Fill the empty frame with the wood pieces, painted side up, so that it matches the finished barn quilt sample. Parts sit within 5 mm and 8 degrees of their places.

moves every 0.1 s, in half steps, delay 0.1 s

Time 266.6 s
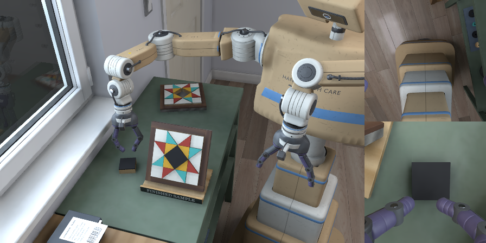C537 R445710482501598480400501499024t500480646i500520647e481633536 L567678417500600500415500553126t500575646i500426647e620595407

R496500486
R502498498498500502500
R502496502
hold
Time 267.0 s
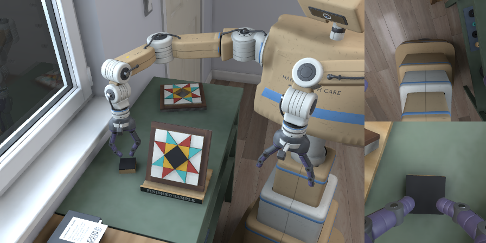C537 R444711479501598479400500497024t500480646i500520647e480633530 L567678417500600500415500553126t500575646i500426647e620595407

R502498502t500488500i500512500
R504502501t500485500i500515500
R504506501i500513500
R503512504
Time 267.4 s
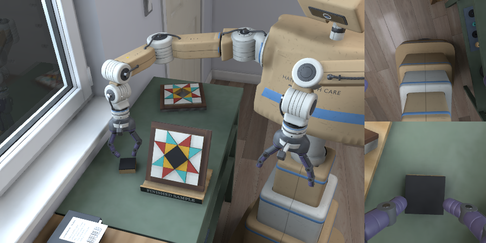C537 R444711479501598479400500497046t500468646i500531647e480633530 L567678417500600500415500553126t500575646i500426647e620595407

R503518504500498500500
R504522501
R504522499
R504520501
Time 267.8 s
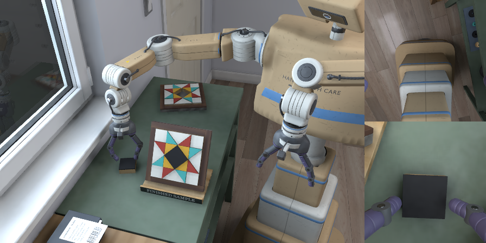C537 R444716479501598479400501496053t500465646i500535647e480635530 L567678417500600500415500553126t500575646i500426647e620595407

R504514501
R504506501
R504500501
hold
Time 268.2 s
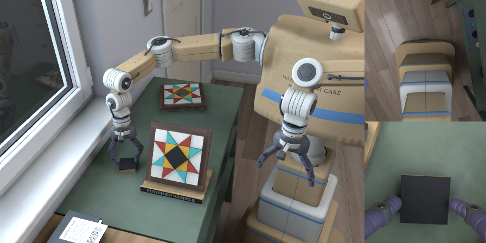C537 R444720479501598479400501496053t500465646i500535647e480636529 L567678417500600500415500553126t500575646i500426647e620595407

hold
Rt500505500i500495500
hold
Rt500505500i500495500
Rt500505500i500495500
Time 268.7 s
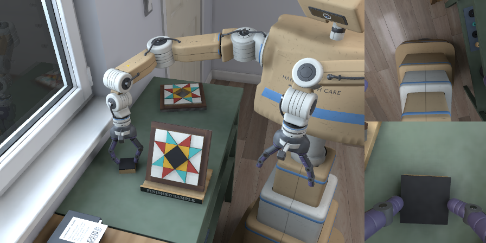C537 R444720479501598479400500496047t500468646i500532647e480636529 L567678417500600500415500553126t500575646i500426647e620595407

Rt500505500i500495500
Rt500505500i500495500
Rt500501500i500495500
Rt500504499i500493499
Rt500511496i500483495
Rt500518494i500474491
Rt500519494i500473490
Rt500519494
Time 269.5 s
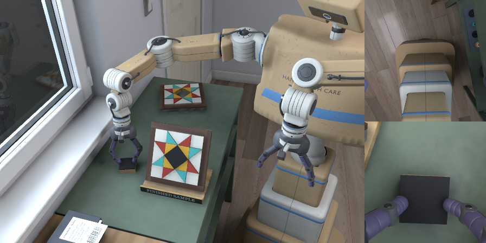C537 R444719479501598479400500496039t500472646i500528647e480636529 L567678417500600500415500553126t500575646i500426647e620595407

hold
R504496501
R504490501
R504472501
R507452509500496500500
R523440541500486500500
R536438575500480500500
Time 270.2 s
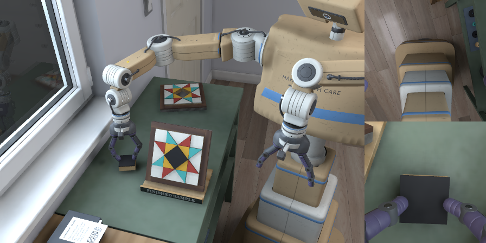C537 R444715480501598479400500495039t500472646i500528647e480634531 L567678417500600500415500553126t500575646i500426647e620595407

R548454600500478500500
R554470613500476500500
R557482617500476498500
R557488617500478498500
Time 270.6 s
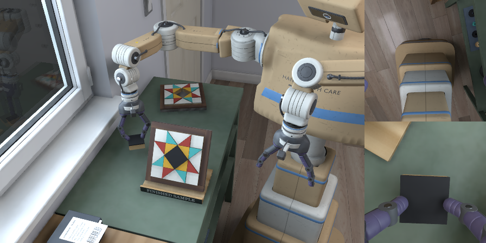C537 R453705499503598479402499479039t500472646i500528647e486629552 L567678417500600500415500553126t500575646i500426647e620595407

R557492617500480498500
R557492617500478498500e561448567
R554492615500478498500
R555492617502478500500
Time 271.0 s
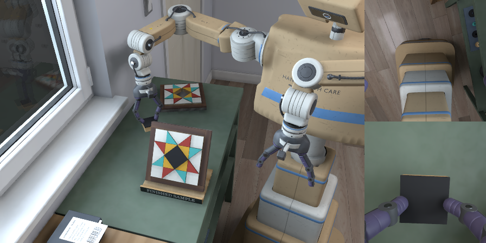C537 R464704525507598480407499464039t500472646i500528647e500620571 L567678417500600500415500553126t500575646i500426647e620595407

R554496615500480500500
R555498617500480498500
R554500615500478498500
R555500617502478500500
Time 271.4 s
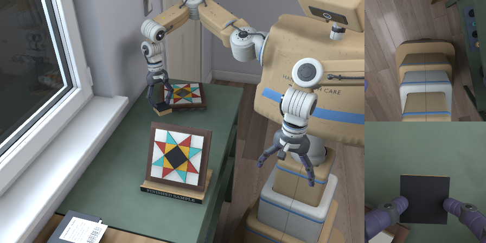C537 R475703550510598481414499450039t500472646i500528647e515611581 L567678417500600500415500553126t500575646i500426647e620595407

R555502617502478500500e543484518
R554506615500478500500e534490513
R552510609500478500500
R548510600502480500500
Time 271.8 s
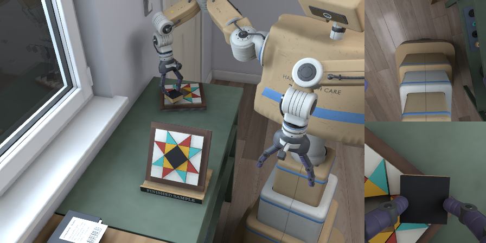C537 R487705575513598483423499436039t500472646i500528647e525607586 L567678417500600500415500553126t500575646i500426647e620595407

R538510575502484500500
R526510551502488500500
R514506524
R505500507
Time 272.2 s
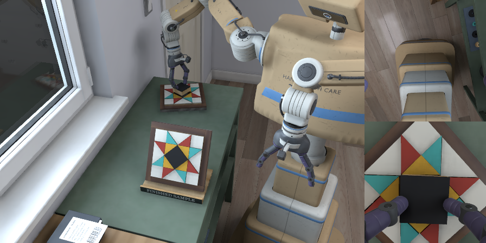C537 R495708592515598485432499427039t500472646i500528647e527606586 L567678417500600500415500553126t500575646i500426647e620595407

hold
hold
hold
hold
R502500500
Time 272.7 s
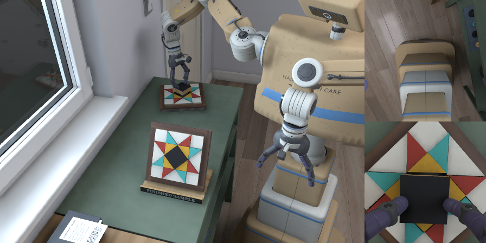C537 R495708593516598486432500427039t500472646i500528647e527606586 L567678417500600500415500553126t500575646i500426647e620595407

R500506498
R500512498
R502514500
R504514499
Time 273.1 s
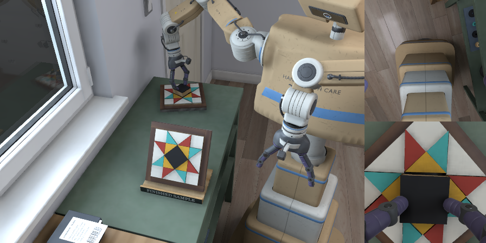C537 R495710593516598485432500427039t500472646i500528647e526608586 L567678417500600500415500553126t500575646i500426647e620595407

R504514499
R504512501
R502508502
R502506500
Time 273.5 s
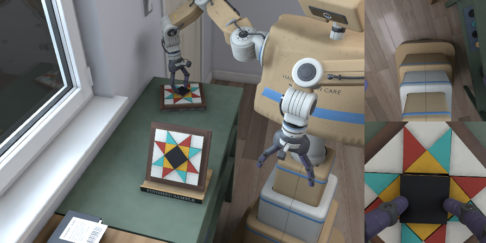C537 R495714593516598486432500427039t500472646i500528647e526610587 L567678417500600500415500553126t500575646i500426647e620595407

R502506498
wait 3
Rt500517494i500475491
Rt500507498i500487496
Rt500496500i500501499
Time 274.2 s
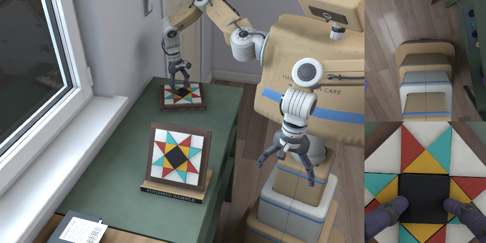C537 R495715593516598486432500427039t500472646i500528647e525611587 L567678417500600500415500553126t500575646i500426647e620595407

Rt500492500i500506499
Rt500492500i500508500
hold
Rt500498500i500503500
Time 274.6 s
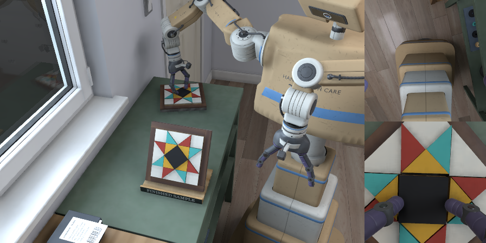C537 R495715593516598486432500427049t500466646i500532646e525611587 L567678417500600500415500553126t500575646i500426647e620595407

hold
Rt500501500
hold
R504486501
R504464501
R528454500500506500500
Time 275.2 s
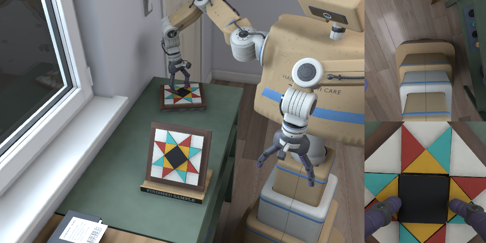C537 R495714593516598486432500427053t500465646i500535646e526610587 L567678417500600500415500553126t500575646i500426647e620595407

R571458499500516500500
R584460495500516502500
R569454491500506502500e534420474
R537438476498494500500e469380430
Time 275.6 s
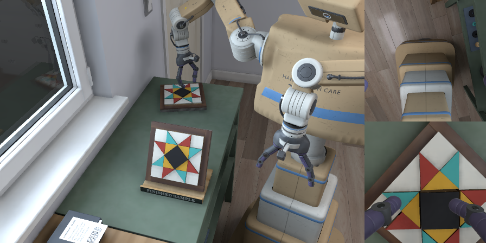C537 R506705592514598485426500432053t500465646i500535646e539603588 L567678417500600500415500553126t500575646i500426647e620595407

R503418457498484498500e431372393
R485418446498484498500e416394376
R489434445e418428379
R500456449e432458399
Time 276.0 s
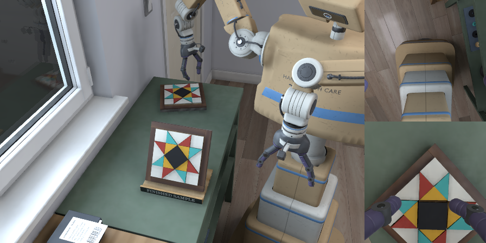C537 R508691585515598487432501427053t500465646i500535646e529577568 L567678417500600500415500553126t500575646i500426647e620595408

R508480460e456484436
R510494474e475496468
R506498489e488502490
hold
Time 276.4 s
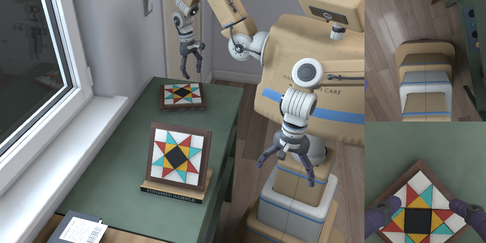C537 R509685576516598487432501426053t500465646i500535646e518571551 L567678417500600500415500553126t500575646i500426647e620595407

hold
hold
hold
hold
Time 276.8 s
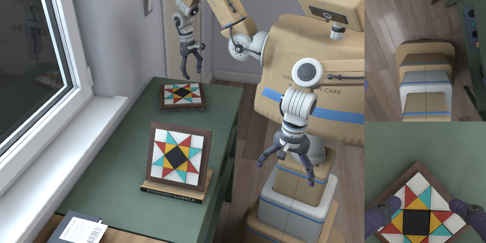C537 R509685575515598486432500426053t500465646i500535646e518571551 L567678417500600500415500553126t500575646i500426647e620595407

hold
hold
hold
hold
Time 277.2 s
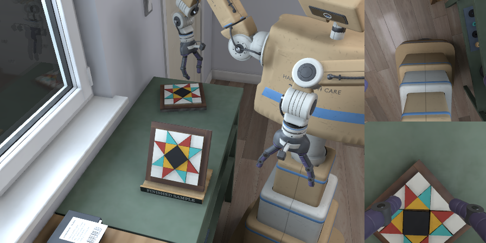C537 R509685575515598486432500426053t500465646i500535646e518571551 L567678417500600500415500553126t500575646i500426647e620595407

hold
hold
hold
hold
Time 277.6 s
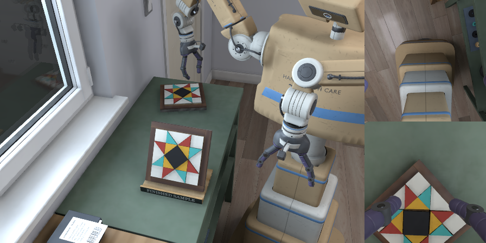C537 R509685575515598486432500426053t500465646i500535646e518571551 L567678417500600500415500553126t500575646i500426647e620595407

done
